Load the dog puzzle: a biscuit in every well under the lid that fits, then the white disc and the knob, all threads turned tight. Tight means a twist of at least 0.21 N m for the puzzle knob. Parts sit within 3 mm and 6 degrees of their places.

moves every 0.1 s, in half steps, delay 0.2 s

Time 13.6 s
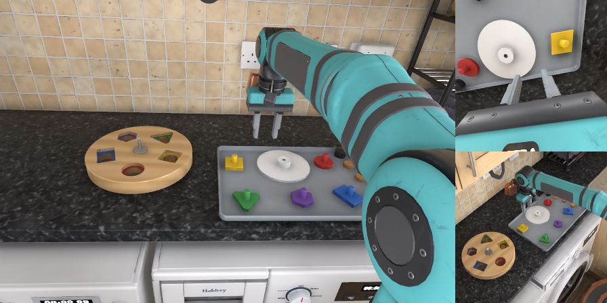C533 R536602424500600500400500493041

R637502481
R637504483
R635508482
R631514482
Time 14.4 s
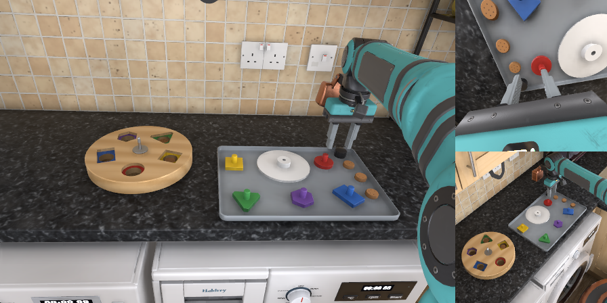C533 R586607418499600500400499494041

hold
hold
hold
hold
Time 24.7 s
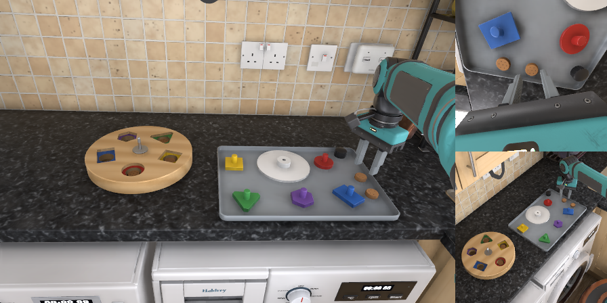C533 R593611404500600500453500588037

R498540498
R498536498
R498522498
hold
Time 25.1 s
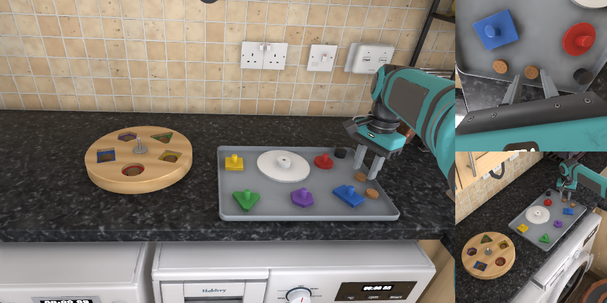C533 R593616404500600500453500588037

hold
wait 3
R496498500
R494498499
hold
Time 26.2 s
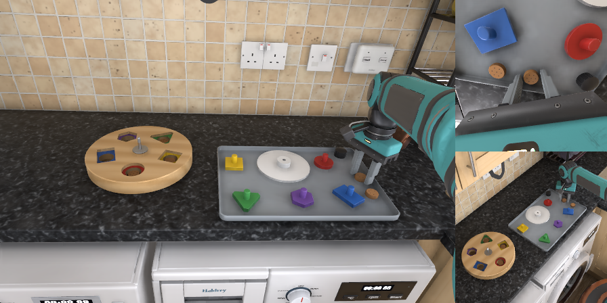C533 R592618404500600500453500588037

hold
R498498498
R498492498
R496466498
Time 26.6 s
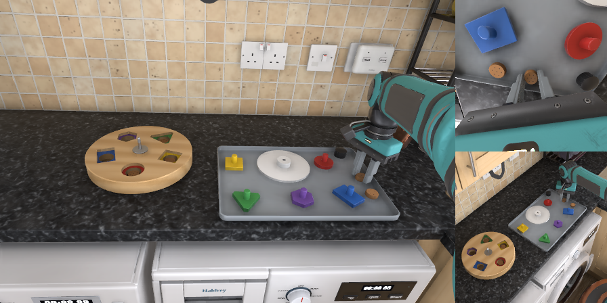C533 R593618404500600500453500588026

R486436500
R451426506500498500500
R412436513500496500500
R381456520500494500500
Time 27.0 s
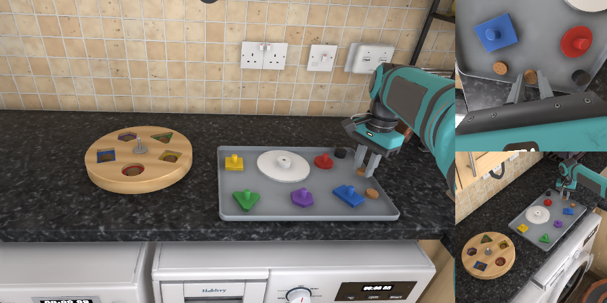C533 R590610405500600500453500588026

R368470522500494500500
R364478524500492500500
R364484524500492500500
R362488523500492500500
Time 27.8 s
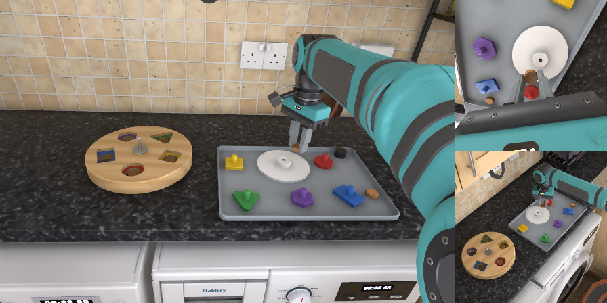C533 R544602413501600500445501584026

R364496524502492502500
R362498521500492502500
R362498523500492502500
R364500524500492502500
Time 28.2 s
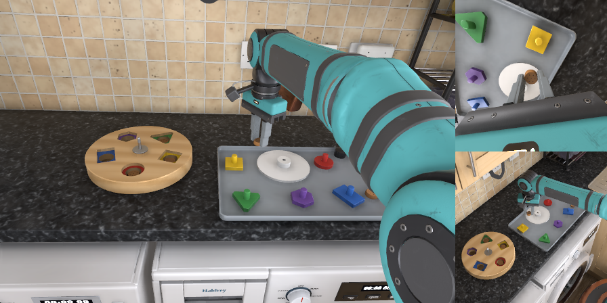C533 R519601417500600500441500581026

R364498524500492502500
R364500524500492500500
R364500524500492500500
R364498524502492502500
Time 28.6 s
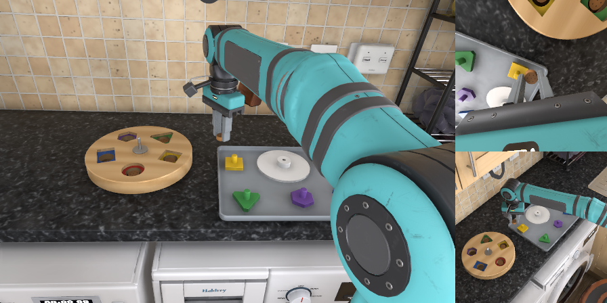C533 R495602422501600500437501578026

R366498524502492502500
R366500524500492502500
R366502524500492502500
R366504524500494502500
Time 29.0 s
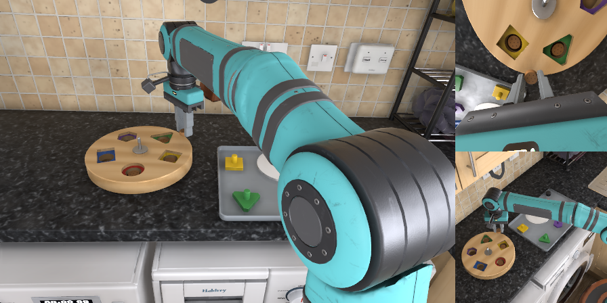C533 R470602426501600500433500574026

R368504522500494502500
R375510521500494502500
R385520520500494502500
R416532514500494502500
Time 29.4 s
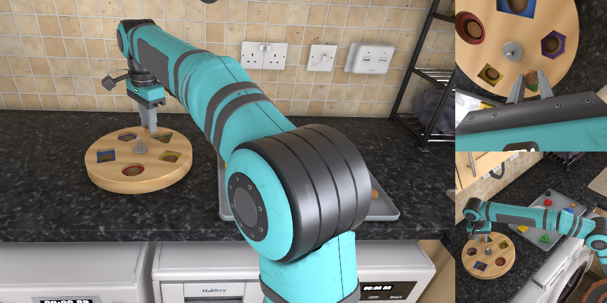C533 R446603430500600500430500572026

R451540506
R482530500
hold
hold
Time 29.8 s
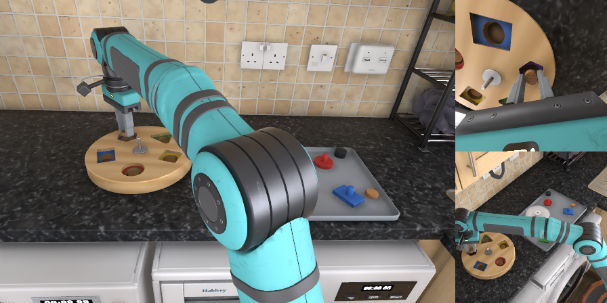C533 R435610432500600500428500570026

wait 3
R504496499
R506496499
hold
hold
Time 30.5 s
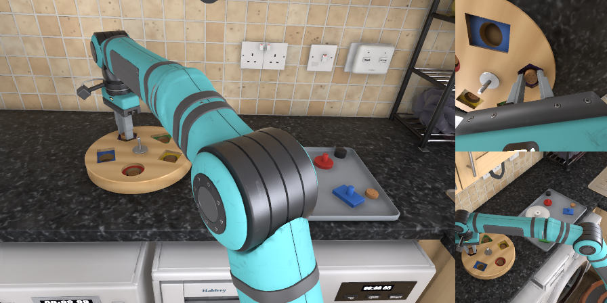C533 R435610432500600500428500570026

hold
R502496498502500500511
hold
hold
R502498498500500500500
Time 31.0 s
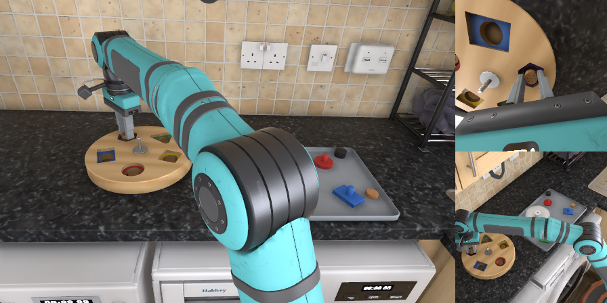C533 R435610432500600500428500570037

R504494499
R519476494
R540458487500502500500
R575454477500504500500
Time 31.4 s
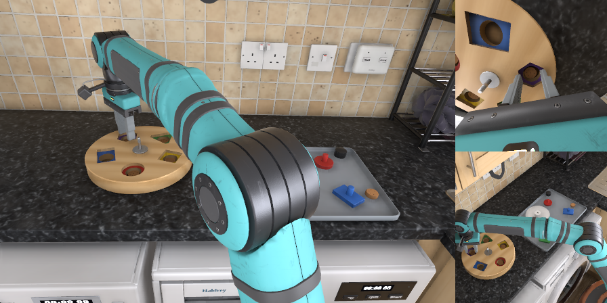C533 R435610432500600500428500570037

R607464467500506500500
R625478463500508500500
R632484460500508500500
R632490460500508500500
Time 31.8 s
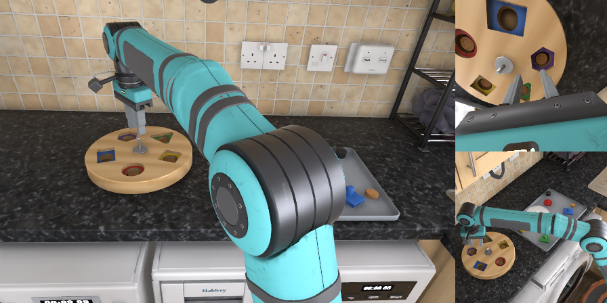C533 R449603429500600500430500572037

R632492460500508498500
R634496462500508498500
R632496462500508498500
R632498462500508500500
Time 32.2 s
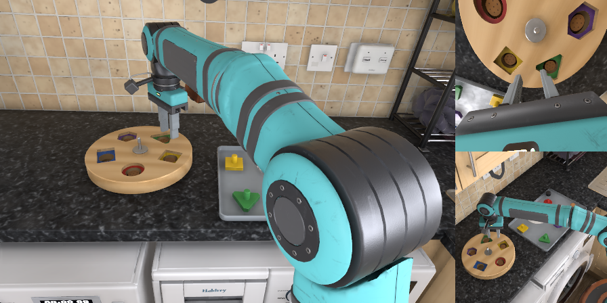C533 R475602421500600500434500576037

R632496460500508500500
R634498460500508500500
R634496460500508498500
R632496462500508498500
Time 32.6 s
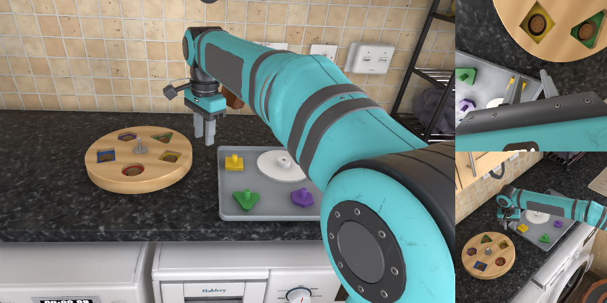C533 R496602415499600500438499578037

R632496462500508498500
R632498462500510498500
R632498460500510498500
R632498460500510498500
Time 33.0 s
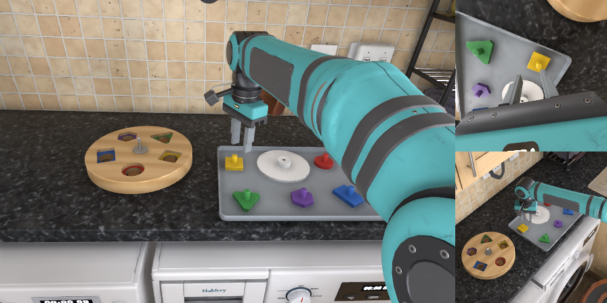C533 R520602409499600500442499581037

R632498462500508500500
R632498462500508500500
R632500462500508498500
R630500462500508498500
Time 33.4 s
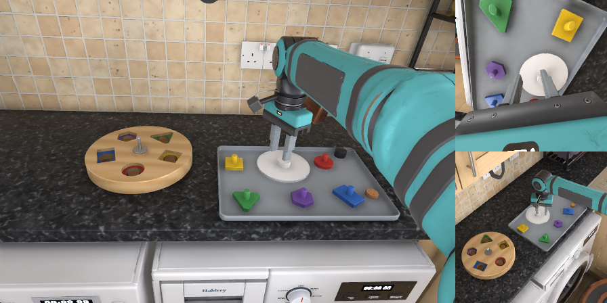C533 R546602401499600500447499585037

R630502462500508498500
R632504462500508498500
R632508462498508498500
R625514463498506498500
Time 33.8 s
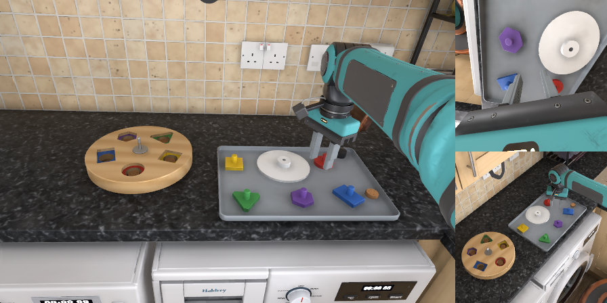C533 R566603396499600501451499587037

R615520466500506498500
R588528475500506498500
R557534483
R527528491
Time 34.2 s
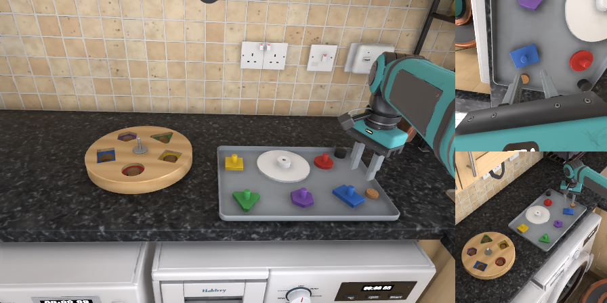C533 R588606389499600500455499589037

hold
hold
hold
hold
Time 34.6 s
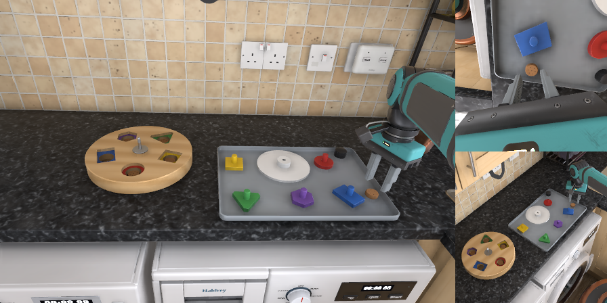C533 R594610388500600500456500590037

hold
R496498500
R494498499
hold
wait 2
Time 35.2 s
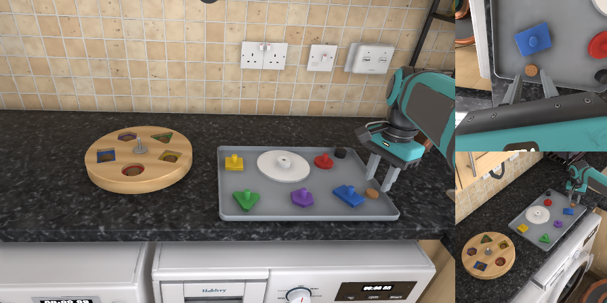C533 R593610388500600500456500590037

R500516498
R500534498
R498542498
R498536498
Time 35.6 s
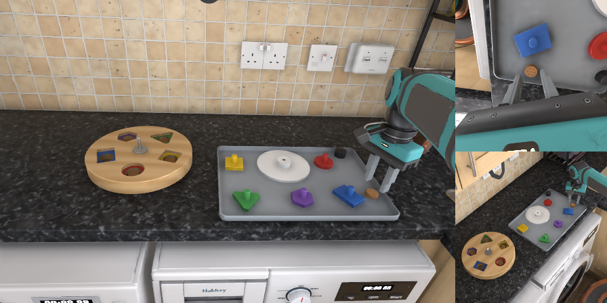C533 R593613388500600500456500590037

R498520498
hold
hold
hold
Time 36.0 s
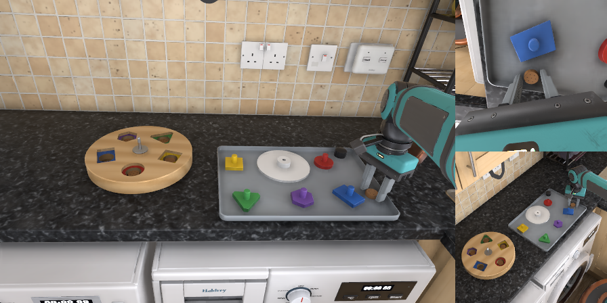C533 R593618388500600500456500590037

R498496500500502500489
hold
hold
R500498498
R500494498
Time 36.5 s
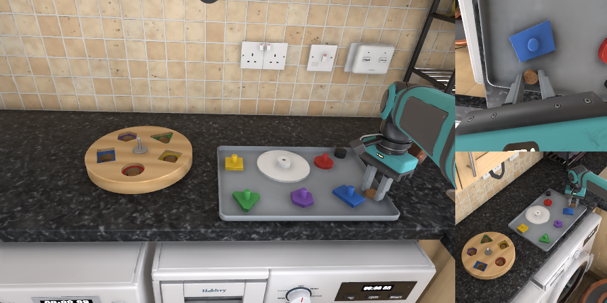C533 R593618388500600500457500590028

R498466498
R492434499500498500500
R464412502
R429412507500496500500
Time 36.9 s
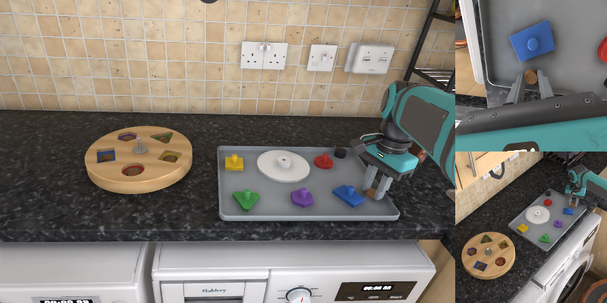C533 R593613388500600500457500590026

R396432511500494500500
R375454513500494500500
R367472514500494500500
R363484515500494500500
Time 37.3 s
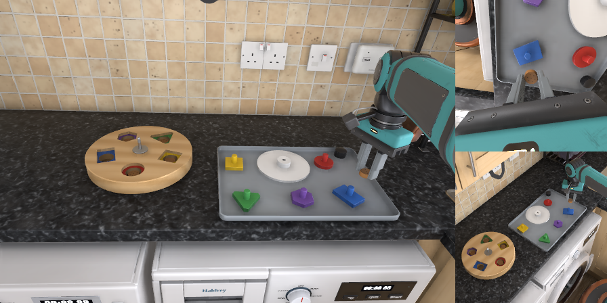C533 R577601390500600500454500589026

R361492515500494502500
R361494515500494502500
R361496515502492502500
R361496517502492502500
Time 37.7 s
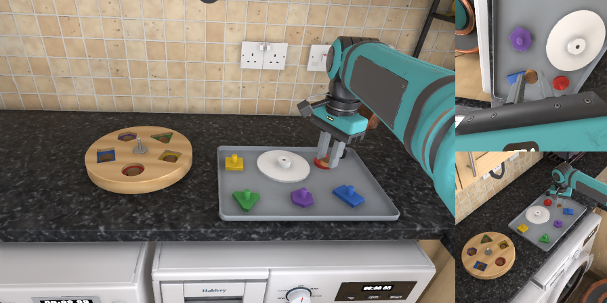C533 R556599393501600500451501587026

R361496517500492502500
R361496515500494502500
R361496515500494502500
R361496515500492502500
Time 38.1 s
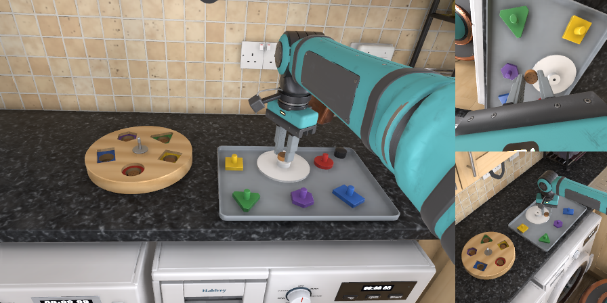C533 R531598396501600500447500585026

R363498517500492502500
R363496517500492502500
R363496515500492502500
R361496515500492502500
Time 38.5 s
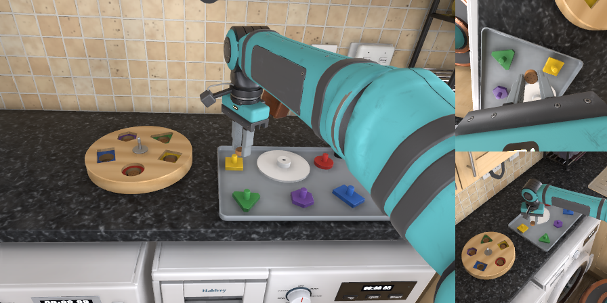C533 R507597399501600500443500582026

R361498517500494502500
R363496517500494502500
R363496517500494502500
R363496515500492500500
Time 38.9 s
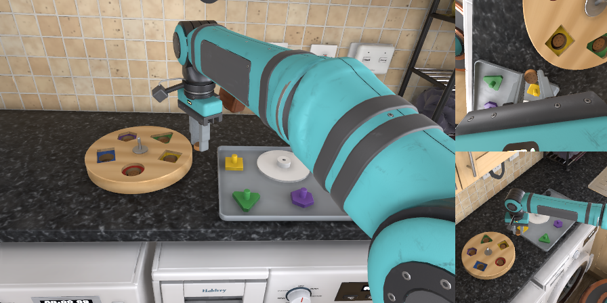C533 R479597402500600500439500580026

R363498515502492500500
R365500516502494502500
R365504516500494502500
R369514516500494502500
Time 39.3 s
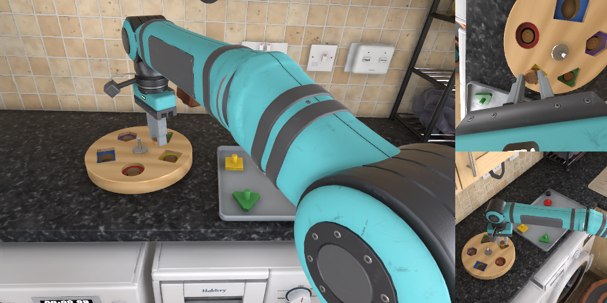C533 R457596405501600500436500577026

R379534515500494502500
R398552512500494502500
R435562506
R468560502
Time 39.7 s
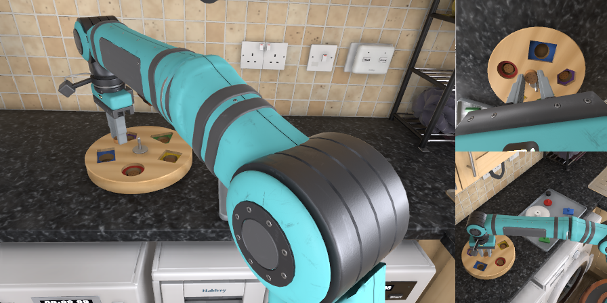C533 R434600408501600500433500575026

R492538499
hold
R502500498
hold
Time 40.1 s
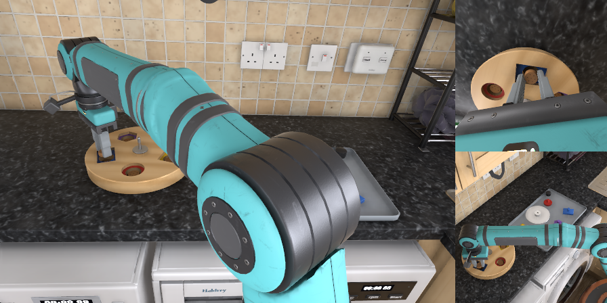C533 R428610408500600500432500574026

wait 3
R504496497
R506496497
hold
hold
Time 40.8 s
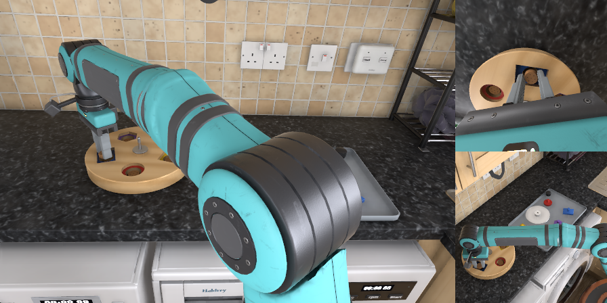C533 R428610408500600500432500574026

hold
R502498498500498500506
hold
hold
hold
